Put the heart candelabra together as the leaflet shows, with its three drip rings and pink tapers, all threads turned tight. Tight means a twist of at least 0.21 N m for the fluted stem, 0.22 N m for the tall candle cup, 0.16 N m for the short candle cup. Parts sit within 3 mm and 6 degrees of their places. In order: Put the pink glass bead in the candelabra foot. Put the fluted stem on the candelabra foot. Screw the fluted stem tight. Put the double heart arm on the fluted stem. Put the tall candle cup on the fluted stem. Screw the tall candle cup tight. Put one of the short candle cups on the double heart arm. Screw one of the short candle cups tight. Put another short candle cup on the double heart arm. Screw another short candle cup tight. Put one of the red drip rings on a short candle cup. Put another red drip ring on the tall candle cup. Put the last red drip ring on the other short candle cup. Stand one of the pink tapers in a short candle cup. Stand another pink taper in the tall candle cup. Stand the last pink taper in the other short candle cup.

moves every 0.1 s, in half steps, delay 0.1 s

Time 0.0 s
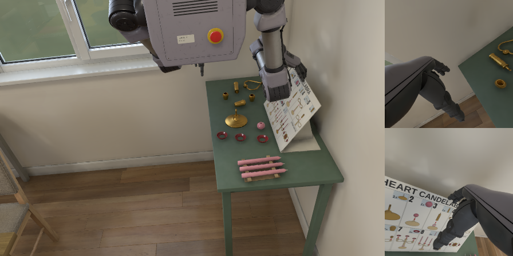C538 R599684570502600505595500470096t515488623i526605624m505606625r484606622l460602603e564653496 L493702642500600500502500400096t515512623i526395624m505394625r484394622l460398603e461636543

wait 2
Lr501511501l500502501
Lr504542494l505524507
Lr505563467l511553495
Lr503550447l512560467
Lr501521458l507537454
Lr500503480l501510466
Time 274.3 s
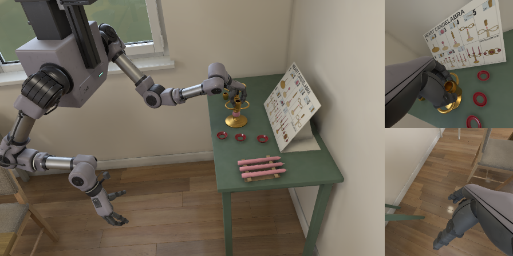C538 R405740436548576545505548413096t515488623i526605624m505606625r484606622l460602603e302681463 L534704553500600500414500449028t515475624i522432625m505433625r488459557l473462553e437683549

L500500500500532500500
L500500500500534500500r500499499l500499499
L500500500500532500500
L500500500498532501500
L500500500498534501500
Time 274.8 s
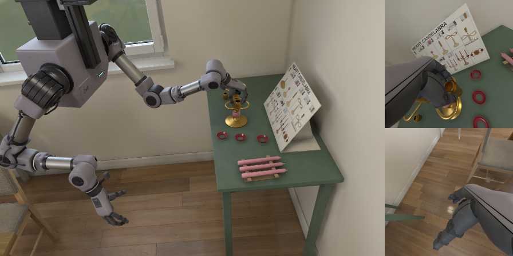C538 R405740436548576545505548413096t515488623i526605624m505606625r484606622l460602603e302681463 L534704553500600501403500477029t515476624i522432625m505433625r488458556l472461551e435686554

L500500500500532500500
L498500501500532500500
L498500501500532500500
L500500500500532500500
L500500500498532501500t503472491i499515495m500515494l500499500
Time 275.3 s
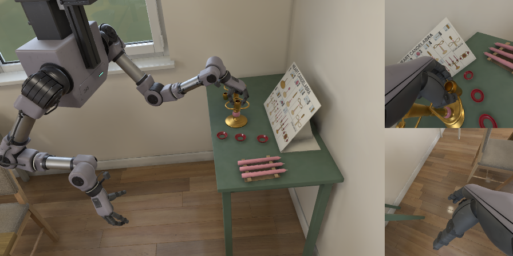C538 R405740436548575545505548413096t515488623i526605624m505606625r484606622l460602603e302681463 L534704553500600501400500507029t515476624i522432625m505433625r488458556l472461551e436687560

L500500500498534501500t503469489i499517495m500516494
L500500500500534500500t503465487i499519494m500518493
L497500499500532500500
L499500498498532501500
L499500498498534501500t501466486m500517492
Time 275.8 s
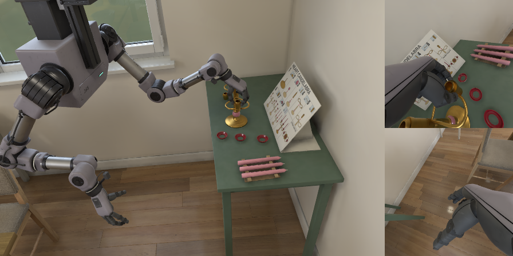C538 R405740436548575545505548413096t515488623i526605624m505606625r484606622l460602603e302681463 L534704553500600501407499536028t517476624i522432625m505434625r488458556l472460551e438686566

L499500498500532500500
L499500498500524500500
L499500498498516501500
L497500499498514501500t498466487
L497500499500514500500
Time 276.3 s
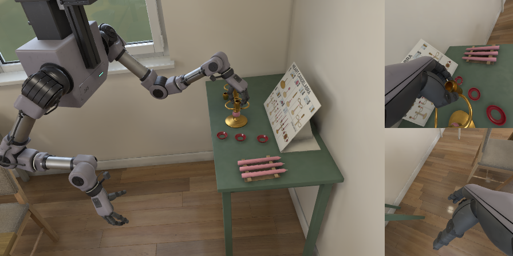C538 R405740436548575545505548413096t515488623i526605624m505606625r484606622l460602603e302681463 L534704553500600501417499555028t519475624i522432625m505434625r488458556l472460551e440685571

L499500498500512500500
L499500498498512501500
L499500498498512501500
L499500498500512500500t497466487
L499500498500500500500
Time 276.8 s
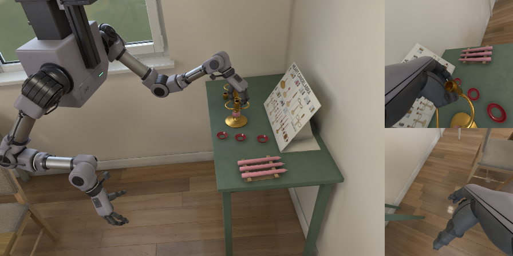C538 R405740436548575545505548413096t515488623i526605624m505606625r484606622l460602603e302681463 L534704553500600500423500564028t519476624i522432625m505434625r488458556l472460551e442684573

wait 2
L499500498
hold
L499500498500500500500t502471491i499516495m500514495
Lt501487497i500507498m500506498
Lt501500500i500499500m500499500
Lt500500499
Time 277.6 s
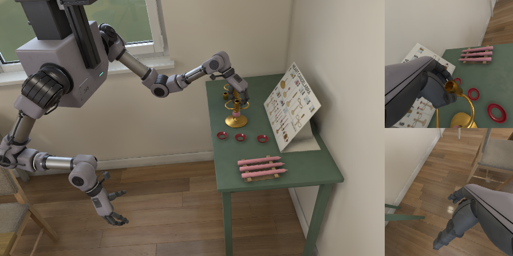C538 R405740436548575544505548413096t515488623i526605624m505606625r484606622l460602603e302681463 L534704553500600500422500562029t514476624i522431625m505434625r488458556l472460551e442684573

Lt500500499i500499500
Lt500500499m500500499
Lt500501500i500498500m500498500
Lt500505500i500495500m500494500r500501502l500501502
Lt501508501i501492500m500490500r500501505l500501504
Lt501506501r500502507l500501504
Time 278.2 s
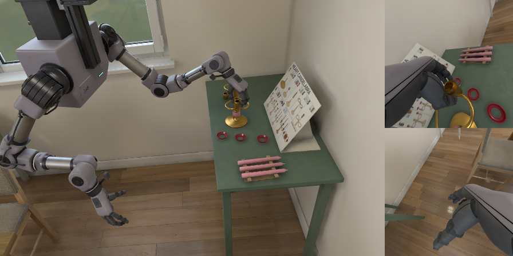C538 R405740436548576544505548413096t515488623i526605624m505606625r484606622l460602603e302681463 L534704553500600500422500563039t514481624i523427626m505428625r488458557l472460552e442684573

Lt501502501i500497500m500496500r500502506l500501504
Lr500501505l500501504
Ll500501503
Ll500501502
Lr500500501
hold
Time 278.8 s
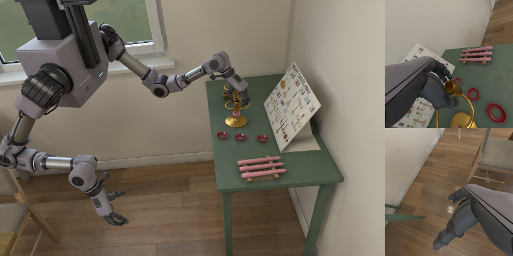C538 R405740436548576544505548413096t515488623i526605624m505606625r484606622l460602603e302681463 L534704553500600500422500563048t515484625i523422626m505422625r489460566l473462559e442684573

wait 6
L500486500
L499472503
L505456511500496500500
L510452522498490501500
L517458537498482501500
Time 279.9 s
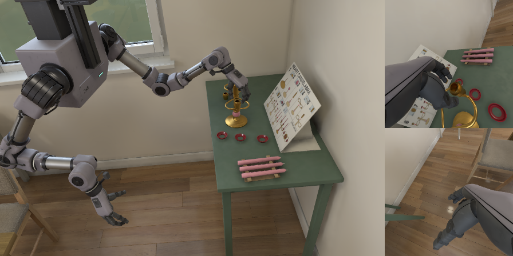C538 R405740436548576544505548413096t515488623i526605624m505606625r484606622l460602603e302681463 L534697554500600500421500561048t515484625i523422626m505422625r489460566l473462559e443683574

L519470550497476502500
L513480556498474501500
L507484558500472500500
L496484555502472499500
L490482557504470499500
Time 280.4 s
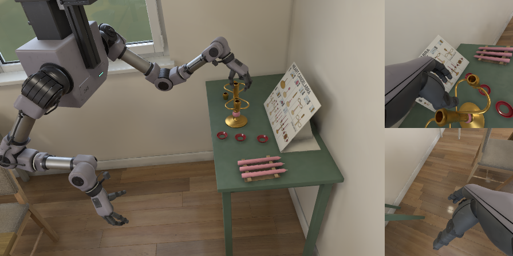C538 R405740436548575545505548413096t515488623i526605624m505606625r484606622l460602603e302681463 L537690568499600498409500541048t515484625i523422626m505422625r489460566l473462559e446680582

L489488555504470499500
L493496555502472499500
L497502550500478500500
L498506540500484500500
L500504522500490500500
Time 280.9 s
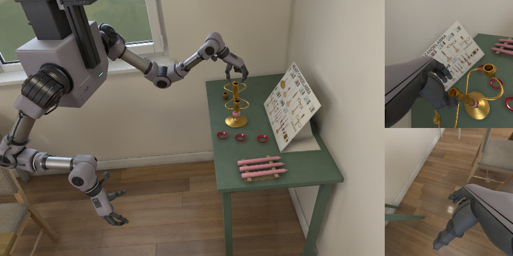C538 R405740436548575545505548413096t515488623i526605624m505606625r484606622l460602603e302681463 L535689582500600500402500518048t515484625i523422626m505422625r489460566l473462559e442681591

L500502507
hold
hold
L500512500t500498500i500502500m500501500
L502524499t500497500
L500532500t501490498i500505499m500504499r500500499l500500499
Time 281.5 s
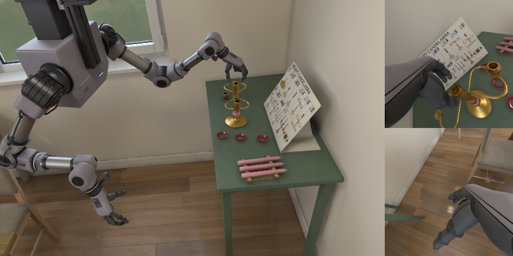C538 R405740436548576544505548413096t515488623i526605624m505606625r484606622l460602603e302681463 L535690584500600500401500515047t515484625i523422626m505422625r489460566l473462559e441682593

L500532500t500498500i500502500m500502500r500500501l500500501
L500528500t500494499i500503500m500503500r500500499l500500499
L502522499t500503501i500499501m500500501r500500501l500500501
Lt500503500i500499500
hold
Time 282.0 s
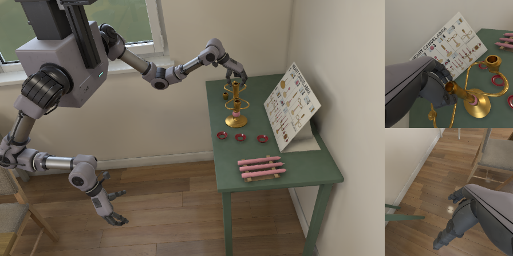C538 R405740436548576544505548413096t515488623i526605624m505606625r484606622l460602603e302681463 L535698584500600500401500516037t515478624i523426625m505426625r489460566l473462559e439684592

L500500500
hold
L499500498500502500500t500498500i500502500m500502500
Lt500495500i500505500m500505500
L500500500500504500500m500505500
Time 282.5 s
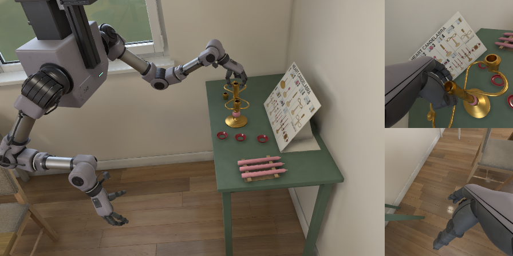C538 R405740436548576544505548413096t515488623i526605624m505606625r484606622l460602603e302681463 L535698584500600500401500516039t515480624i523426625m505426626r489460566l473462560e439684592

L501500502500504500500t500496500i500505500m500506500
L501500502500506500500t500501500i500505500m500506500
L500500500500508500500i500501500m500506500
L498504501500508500500t500492498i500503499m500503498r500500499l500500499
L498510501500512500500t502477494i499509497m500508496r500500497l500500498
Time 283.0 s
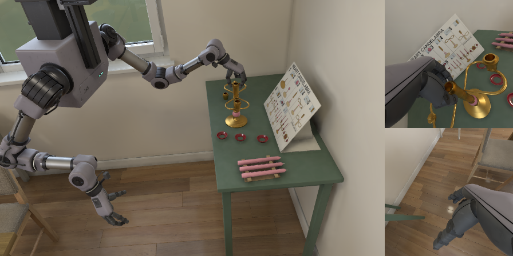C538 R405740436548575544505548413096t515488623i526605624m505606625r484606622l460602603e302681463 L536698584500600500402500522032t515479624i522431626m505433626r489460566l473462560e439684593

L497512499500518500500t503465488i499516495m500514493l500500497
L497512499500518500500t503464487i499517495m500516494r500500497
L500510500500518500500i499517495r500500497l500500498
L499510498498520501500m500515494r500500497l500500498
L499510498498520501500r500500497l500500498
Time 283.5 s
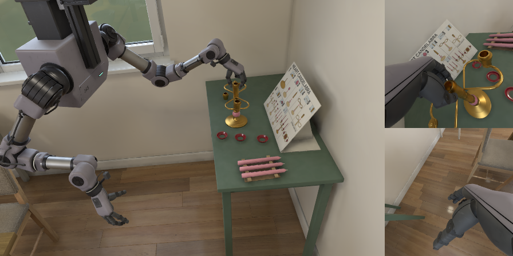C538 R405740436548575545505548413096t515488623i526605624m505606625r484606622l460602603e302681463 L536699584501600500407500536028t517476624i522432625m505435625r489460562l473462556e439682596

L499510498499514503500r500500497l500500498
L498510497501510502500
L498510497500508500500t498465487i499518495r500499498l500499498
L498510497498508501500
L499500498500498500500
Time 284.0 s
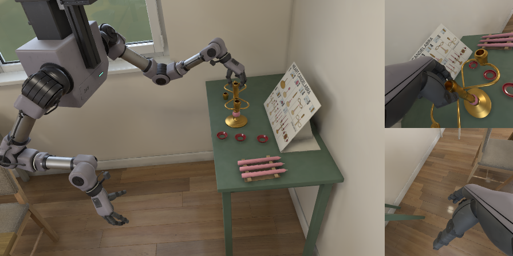C538 R405740436548575545505548413096t515488623i526605624m505606625r484606622l460602603e302681463 L536699584500600500411500545027t519476624i522432625m505435624r488459558l473462553e440681598

Lt497465486r500499499l500499498
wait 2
Lt497466486r500499499l500499499
Lt497480494i499510497m500508497l500499500
Lt500498500i500501500m500501500r500501500l500500501
Lt500501500i500499500m500499500r500501501l500501501
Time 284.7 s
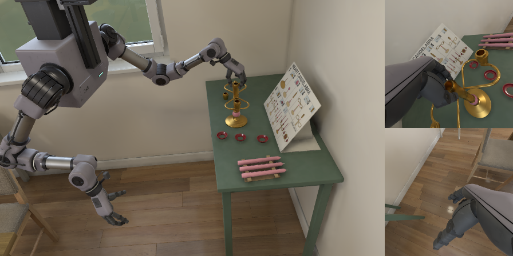C538 R405740436548576544505548413096t515488623i526605624m505606625r484606622l460602603e302681463 L536699584501600501410500543028t518475624i522431625m505434625r488458556l472460551e440681598

Ll500501500
Lt499500500i500499500m500499500
Li500499500m500499500
Lt500503500i500496500m500496500
Lt499507500i501492500m500490500r500501504l500501504
Lt498508500m500489500r500501505
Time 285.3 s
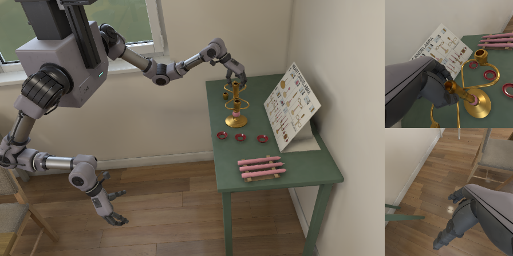C538 R405740436548576544505548413096t515488623i526605624m505606625r484606622l460602603e302681463 L536699584500600500410500544034t518479624i523429625m505431625r488459557l472461551e440681598

Lt498504500i500496500m500494500r500501506l500502505
Lt498500500r500500505l500501505
Ll500500504
Lr500500502
hold
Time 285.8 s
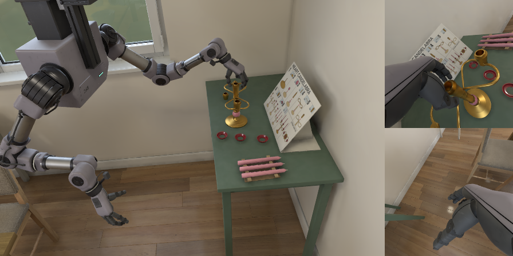C538 R405740436548576544505548413096t515488623i526605624m505606625r484606622l460602603e302681463 L536699584500600501410500544048t516484624i523422625m505422625r489460565l473463558e440681598

hold
L500498500
hold
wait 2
L500486500t500502500i500498500m500498500
L502472503
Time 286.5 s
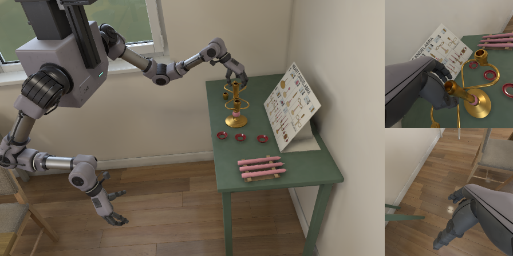C538 R405740436548576544505548413096t515488623i526605624m505606625r484606622l460602603e302681463 L536698584500600501410500544048t515484624i523422625m505422625r489460566l473462559e440681598

L507460514501496497500
L513458530502490496500
L519470550503482493500
L524486568502476489500
L523500578502472489500
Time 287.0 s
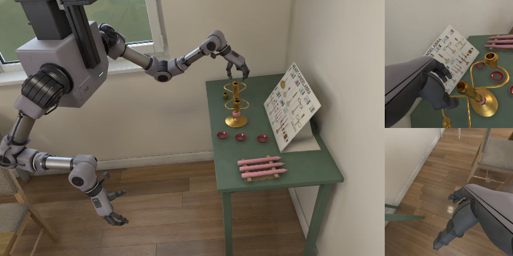C538 R405740436548575544505548413096t515488623i526605624m505606625r484606622l460602603e302681463 L538690590503600502407502537051t515486624i523420625m505420625r489460566l473462559e442678602

L517512584501470490500
L509528583498468494500
L499540578496468498500
L491554573496468501500
L482564567495468503500
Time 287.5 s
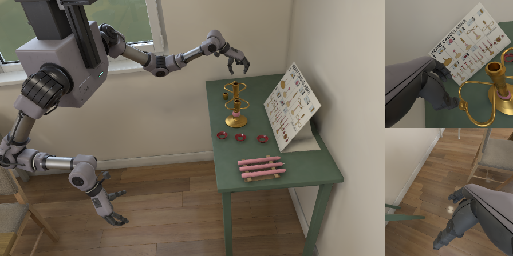C538 R405740436548575545505548413096t515488623i526605624m505606625r484606622l460602603e302681463 L542694612509600503401508510051t515486624i523420625m505420625r489460566l473462559e437676613

L476568561496468505500
L473568556498468504500
L470570553501468504500
L470570553505470504500
L473572549507470503500
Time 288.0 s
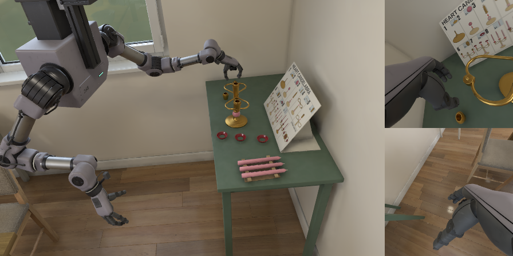C538 R405740436548576545505548413096t515488623i526605624m505606625r484606622l460602603e302681463 L535712629504600502402504480051t515486624i523420625m505420625r489460566l473462559e429679618

L474572548507470503500
L475574543501472502500
L475574538495474503500
L478562529492478503500
L486544519494484502500
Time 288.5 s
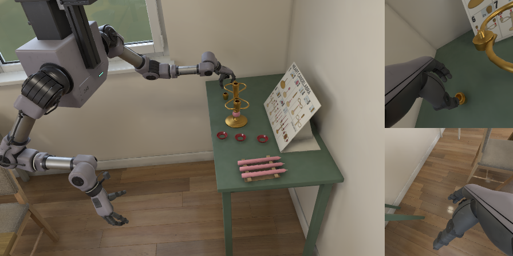C538 R405740436548576544505548413096t515488623i526605624m505606625r484606622l460602603e302681463 L528732641500600503411502455051t515486624i523420625m505420625r489460566l473462559e424682616

L492524510496492501500
hold
hold
hold
L502514499
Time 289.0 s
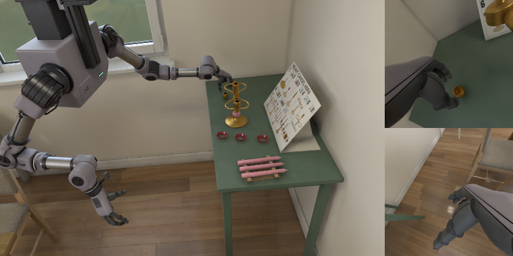C538 R405740436548576544505548413096t515488623i526605624m505606625r484606622l460602603e302681463 L526738643499600500414499448051t515486624i523420625m505420625r489460566l473462559e424683616

L502530499502500499500
L501540497
L502540499
L502536499
L500528500
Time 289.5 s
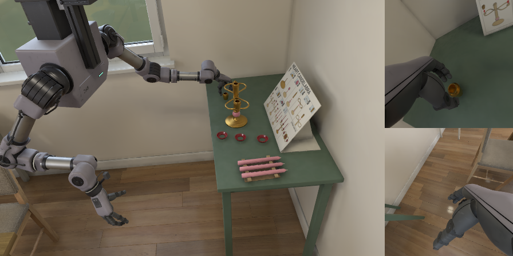C538 R405740436548576544505548413096t515488623i526605624m505606625r484606622l460602603e302681463 L526745643500600500414500448051t515486624i523420625m505420625r489460566l473462559e426684612

L500514500
hold
L500500500
hold
Lt500498500i500502500m500502500
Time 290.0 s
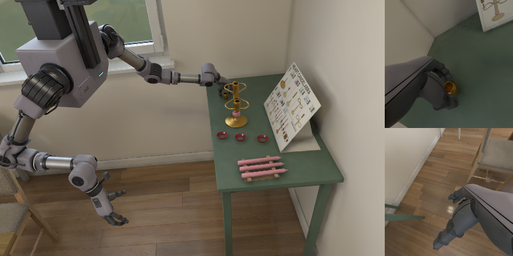C538 R405740436548576544505548413096t515488623i526605624m505606625r484606622l460602603e302681463 L526749643500600501414500448051t515486624i523420625m505420625r489460566l473462559e427684610

Lt500495500i500505500m500505500
Lt500495500
Lt500495500i500505500m500505500
Lt500496500i500505500m500505500
Lt500496500i500505500m500505500
Lt500496500i500505500m500505500
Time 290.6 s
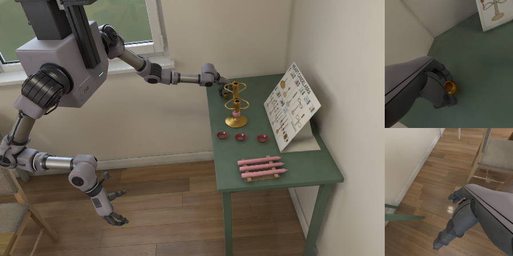C538 R405740436548576544505548413096t515488623i526605624m505606625r484606622l460602603e302681463 L526749643500600501414500448038t515480624i523427625m505427625r489460566l473462559e427684610

Lt500496500i500505500m500505500
Lt500499500i500501500m500505500
Lt500497499i500502499m500501499
Lt500492498i500504499m500502499r500500499l500500499
Lt501487497i500506498m500503498r500500497l500500497
L500498500i500506499m500504499
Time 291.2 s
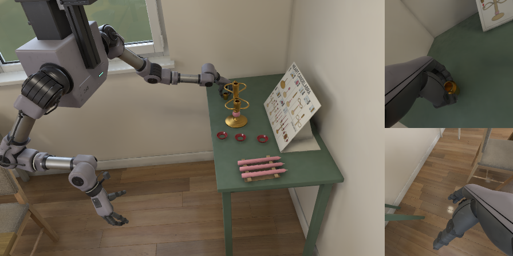C538 R405740436548576544505548413096t515488623i526605624m505606625r484606622l460602603e302681463 L526749643500600501414500448031t515477624i522431625m505432625r489460565l473462559e427684610

L501484502m500505499r500500497l500500498
L503466501r500500497l500500498
L507450503500494500500i499507499m500506498l500500498
L511444505497488499500t501488498r500500497l500500498
L516444506496480501500l500499498
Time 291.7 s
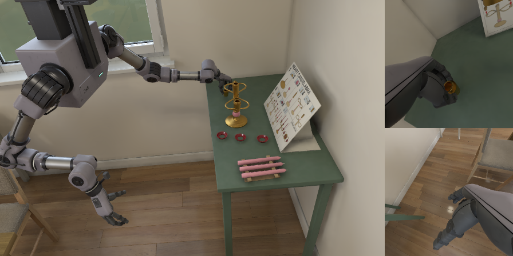C538 R405740436548576545505548413096t515488623i526605624m505606625r484606622l460602603e302681463 L527741643500600500416500446030t515476624i522431626m505432625r489460560l473462555e426684613

L521450510494472502500r500499497l500499498
L523456509494468502500l500499498
L520458506494466502500
L517462501494466502500r500499499l500499498
L517464496494466502500
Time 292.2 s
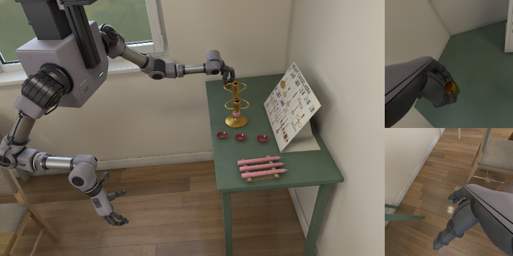C538 R405740436548576544505548413096t515488623i526605624m505606625r484606622l460602603e302681463 L532729645500600494434496425030t515476624i522431626m505432625r488459557l473461552e434680612

L515464490496464501500
L512462485497466502500
L510458479499466503500
L512456475502466503500
L511454469505466504500
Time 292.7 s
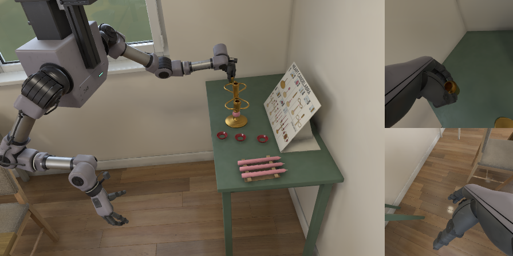C538 R405740436548576544505548413096t515488623i526605624m505606625r484606622l460602603e302681463 L535719641502600492461493408030t515476624i522431626m505432625r488458556l472460551e443675605

L509450463508466504500
L507450460509466503500
L507452460508466502500
L504454459508466502500
L505456456506466501500
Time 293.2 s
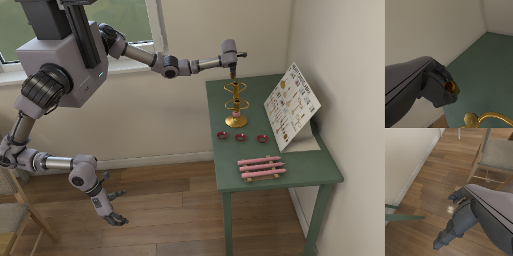C538 R405740436548576544505548413096t515488623i526605624m505606625r484606622l460602603e302681463 L537706632501600499492499400030t515476624i522431626m505432625r488458556l472460551e454669593

L504464455504466502500
L502474456503466501500
L499484455500466500500
L497490456498468501500
L498496465497474502500
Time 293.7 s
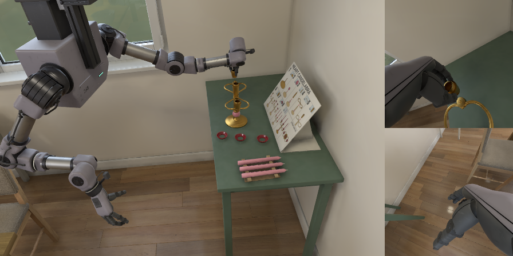C538 R405740436548576544505548413096t515488623i526605624m505606625r484606622l460602603e302681463 L538698620501600501524501403030t515476624i522431626m505432625r488458556l472460551e462660582

L498498472497480502500
L497500488498488501500
L498500497
hold
hold
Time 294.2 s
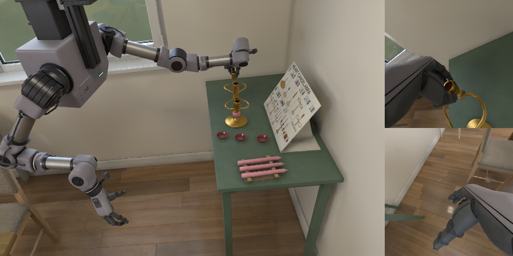C538 R405740436548576544505548413096t515488623i526605624m505606625r484606622l460602603e302681463 L537698615500600500536500407030t515476624i522431626m505432625r488458556l472460551e466654578

L502500499
L502504499
L502508499503500501500
L502510499
L501510497502500499500
L501510497
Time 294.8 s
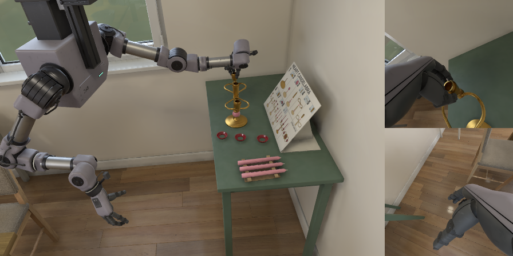C538 R405740436548576544505548413096t515488623i526605624m505606625r484606622l460602603e302681463 L537700615500600501536501407030t515476624i522431626m505432625r488458556l472460551e466653577

L500510500
L501510502
L501508502
L500506500
hold
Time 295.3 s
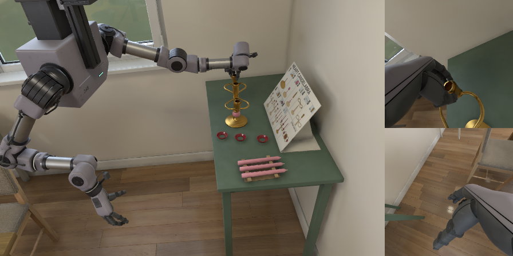C538 R405740436548576544505548413096t515488623i526605624m505606625r484606622l460602603e302681463 L538703615500600501536501407030t515476624i522431626m505432625r488458556l472460551e466653577

hold
Lt501492499i500504499m500503499
Lt500499500i500501500m500501500
Lt500501500i500499500m500499500
hold
L499502498t500501500i500499500m500499500
Li500499500m500499500
L500502500498500501500t500504500i500496500m500496500
L500500500i501494500m500495500r500501504l500501503
Li500496500r500502506l501502505
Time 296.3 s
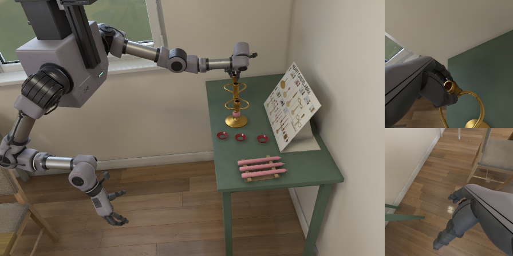C538 R405740436548576544505548413096t515488623i526605624m505606625r484606622l460602603e302681463 L537703615500600501536501407036t515479625i523428626m505429625r488458556l472460551e466653577

Lt500501500i500499500r500502506l500502507
Lt500496500i500504500m500502500r500501506l500501506
L500500500500502500500t500493500i499507500m500505500
L500500500499504498500i499507500m500505500
L498500501499508498500t500495500i499507500m500505500
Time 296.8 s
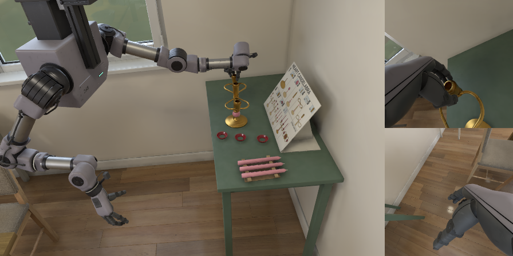C538 R405740436548576544505548413096t515488623i526605624m505606625r484606622l460602603e302681463 L537703615500600500535500406036t515478625i523428626m505428625r489460565l473463559e466653577

L498500501500510500500t500500499i500502499m500505500
L500500500500512500500m500505500
L500502500500518500500t500495499i500505499m500501499
L500500500500532500500t500490499i499508499m500502499r500500499l500500499
L502500499500548500500t500488498m500503498r500500497l500500497
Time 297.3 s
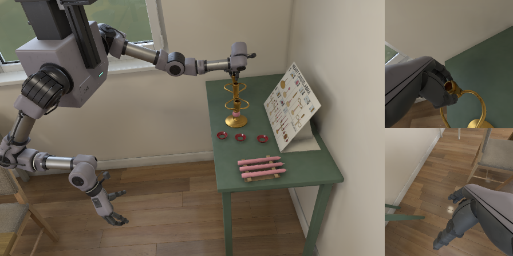C538 R405740436548576545505548413096t515488623i526605624m505606625r484606622l460602603e302681463 L537703615500600500525500403031t515478624i522431625m505432626r489460566l473463559e462659578

L500502500500570500500
L500502500500586500500t501490498i499508498r500500497l500500497
L500500500500594500500m500504499r500500497l500500498
L500500500500596500500t501489498m500505499l500500498
L500500500500596500500t501487497i499509498m500505498r500500497l500500498
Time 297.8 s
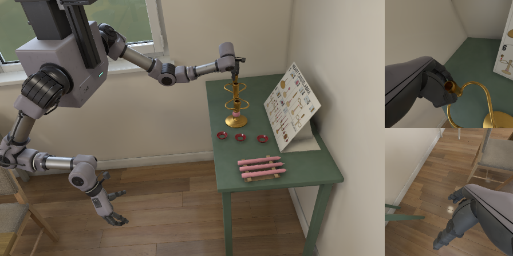C538 R405740436548576545505548413096t515488623i526605624m505606625r484606622l460602603e302681463 L537703615500600500460500408030t515476625i522431626m505432625r489460562l473462555e448677587

L500500500499598498500r500499497l500499498
L500500500499598498500m500505498l500499498
L500500500498596501500r500499498l500499498
L500500500498596501500r500499498
L500500500497598499500
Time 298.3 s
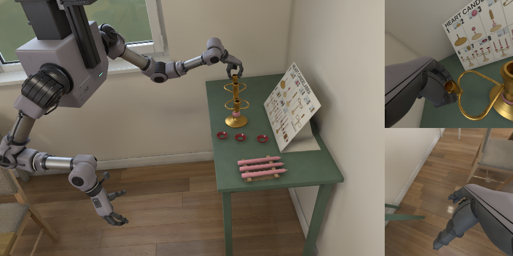C538 R405740436548575545505548413096t515488623i526605624m505606625r484606622l460602603e302681463 L537703615500600501404500474029t515476624i522431626m505432625r488459558l473461552e436680607

L500500500497596499500r500499499l500499499
L500500500498598501500
L501500502498598501500
L500500500497590502500
L500498500497558499500
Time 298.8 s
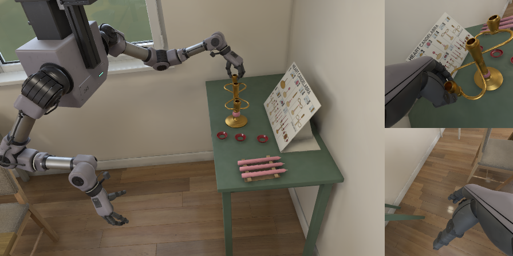C538 R405740436548575545505548413096t515488623i526605624m505606625r484606622l460602603e302681463 L537703615500600501419499559029t515476624i522431626m505432625r488458556l472460551e441669618

L499498498497520499500
hold
L500500500
hold
Lt501490498i499507499m500504499r500499500
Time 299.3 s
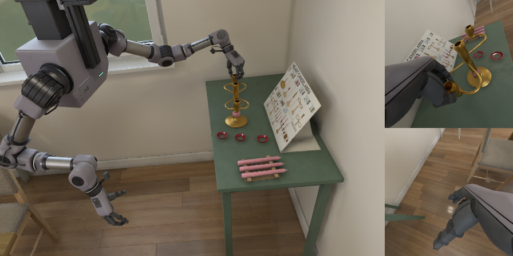C538 R405740436548576544505548413096t515488623i526605624m505606625r484606622l460602603e302681463 L537703615501600500437501578029t515476624i522432626m505432625r488458556l472460551e446664616

L500500500500498500500t500497500i500502500m500501500r500499500
L500500500500496500500t500501500i500499500m500499500r500501500
L500500500501488502500r500501500
L500500500501474502500i500499500m500499500
L500500500500446500500t500501500i500499500m500499500
L498502501500418500500t500503500i500497500m500497500
